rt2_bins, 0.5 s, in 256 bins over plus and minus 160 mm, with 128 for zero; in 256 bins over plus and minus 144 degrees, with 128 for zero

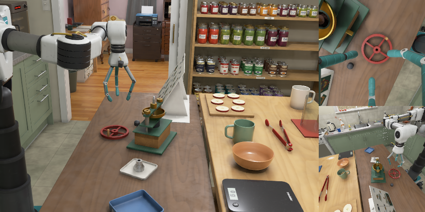R 508 11 187, 0 0 -100, -94 34 0, 72, tips 0 -41 199, 38 22 199, -37 21 199. Base. Camera 564 -1395 700, 8 93 -37, 100 -8 3

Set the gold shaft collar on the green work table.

0 163 112 162 128 128 106 191 128 136 128 120 123 128 136 124 128 128 128 128
